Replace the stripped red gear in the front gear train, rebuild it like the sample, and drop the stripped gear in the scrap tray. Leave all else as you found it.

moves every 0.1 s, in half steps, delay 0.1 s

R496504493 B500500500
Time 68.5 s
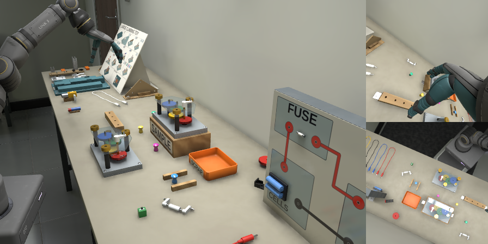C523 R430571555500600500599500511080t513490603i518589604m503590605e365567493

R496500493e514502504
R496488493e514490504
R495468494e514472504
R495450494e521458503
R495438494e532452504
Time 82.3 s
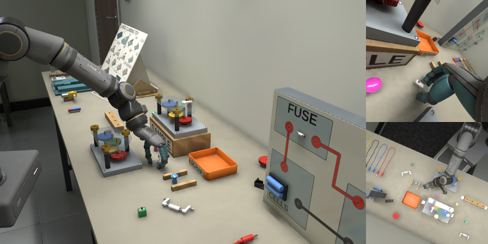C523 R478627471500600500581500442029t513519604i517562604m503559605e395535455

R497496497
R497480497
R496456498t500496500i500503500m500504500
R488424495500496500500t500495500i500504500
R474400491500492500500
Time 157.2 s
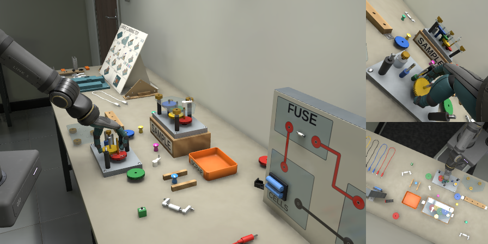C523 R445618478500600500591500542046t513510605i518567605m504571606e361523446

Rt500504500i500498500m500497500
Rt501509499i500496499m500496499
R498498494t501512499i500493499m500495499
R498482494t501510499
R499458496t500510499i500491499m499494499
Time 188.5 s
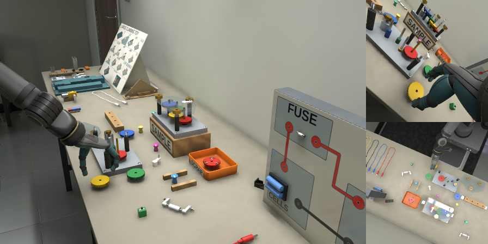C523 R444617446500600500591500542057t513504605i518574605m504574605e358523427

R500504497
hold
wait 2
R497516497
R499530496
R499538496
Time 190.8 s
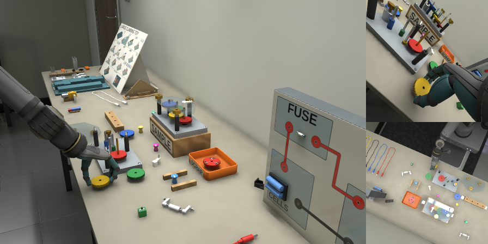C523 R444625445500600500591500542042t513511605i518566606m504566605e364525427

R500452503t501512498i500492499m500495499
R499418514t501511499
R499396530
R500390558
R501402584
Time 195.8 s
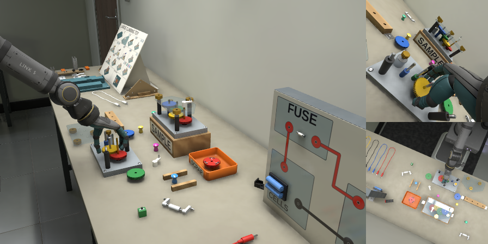C523 R445618478500600500591500542054t514505605i518572605m503572605e367526433

R499498498
R499482498
R499462498
R500440497
R505428490500496500500
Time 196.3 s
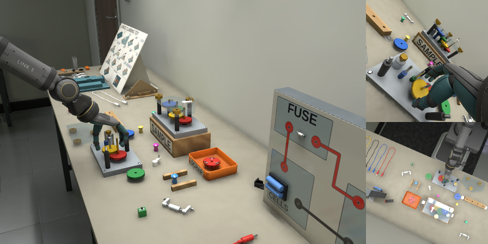C523 R444615478500600500591500542057t513504605i518574605m503574605e366525432

R522432470500490500500
R542446451500480500500
R562476428501474502500
R576502413500470500500
R580530409502470499500
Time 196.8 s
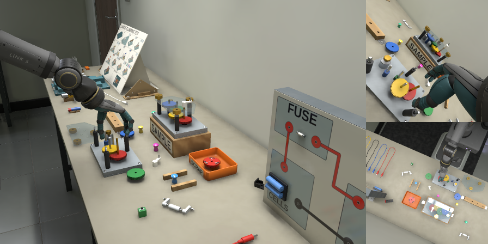C523 R453604468499600500584501554057t513504605i518574605m503574605e365525429

R576548413502472499500
R560560429502476499500
R544562446500482500500e565532459
R524552469499488498500
R511538482499492498500
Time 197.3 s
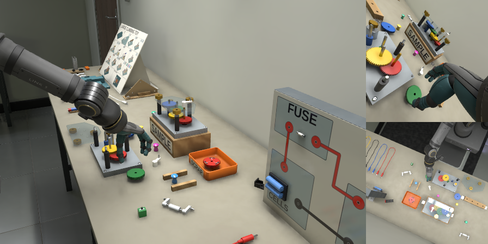C523 R465614455499600500575500566057t513504605i518574605m503574605e379530422

hold
R500510497
hold
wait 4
R497502500
hold
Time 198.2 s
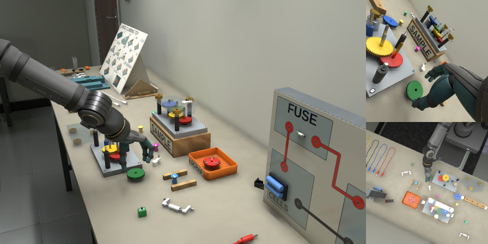C523 R466617454500600500573500568057t513504605i518574605m503574605e382532420

hold
hold
hold
R499516498
R497528500
R497538500
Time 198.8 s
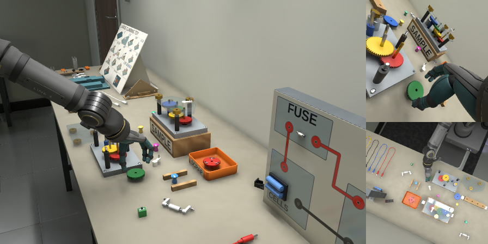C523 R466618454500600500573500568057t513504605i518574605m503574605e382532420

R497534500t500502500i500498500m500498500
R499528498t500504500m500499500
R499522498t500502500m500498500
Rt500503500i500498500
Rt500499500i499500500
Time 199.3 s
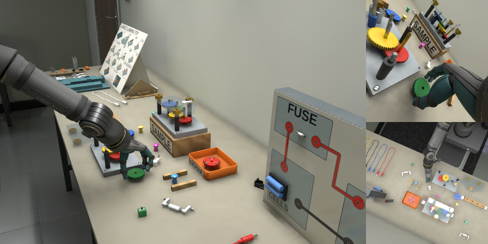C523 R466624454500600500573500568053t513507605i518572605m503573605e385534418

Ri500501500
Rt500502500i500497500m500497500
Rt500504500i500495500m500495500
Ri500495500m500495500
Rt500504500i500495500m500495500
Rt500504500i500495500m500495500
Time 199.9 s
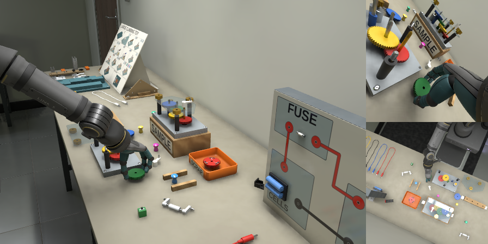C523 R466625454500600500573500568045t513510605i517567605m503568605e386534418

Rt499500500i500495500m500495500
Ri500499500m501500500
Rt500505500i500498500m501500500
Rt501511499i500496500m500499500
Rt502513498i500494499m500497499
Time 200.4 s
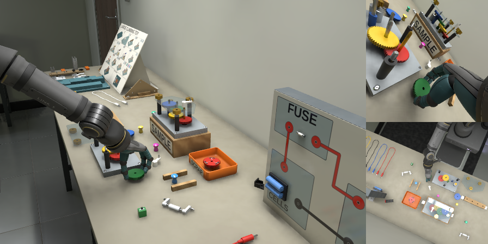C523 R466624454500600500573500568043t512510605i518565606m504565605e386534418

R497498497
R499482498t501512499i500491499m500494499
R497460500i500491499
R492430509m500495499
R483410520
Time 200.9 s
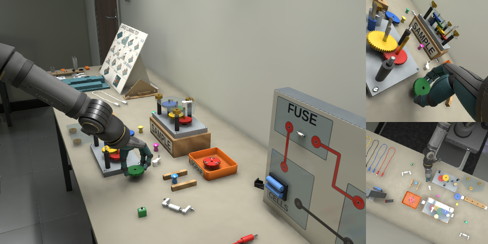C523 R466621455500600500573500568040t513511605i518565606m503564605e384533419

R469402543
R456410562
R445428580
R438448591
R433470597
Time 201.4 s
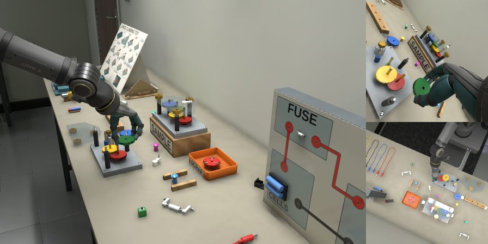C523 R458602466500600500573500568040t513511605i518565606m503564605e372527425

R433490597
R441510585
R453524567
R470528542
R483526523
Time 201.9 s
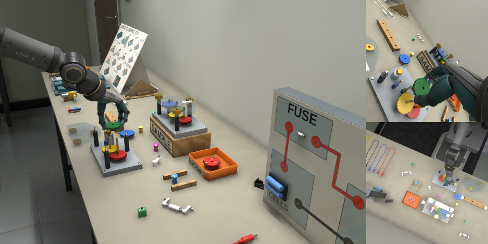C523 R446602484500600499573500568040t513511605i518565606m503564605e365525430

R492518507
R497510500
hold
hold
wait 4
R500500497
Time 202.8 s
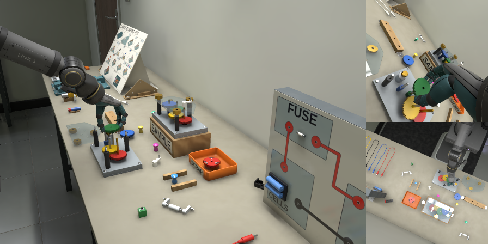C523 R445604486500600500573500568040t513511605i518565606m503564605e366525431

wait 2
R499502496
hold
R500502497
R502504499
R502508499
R500514497503500500500
R500524497
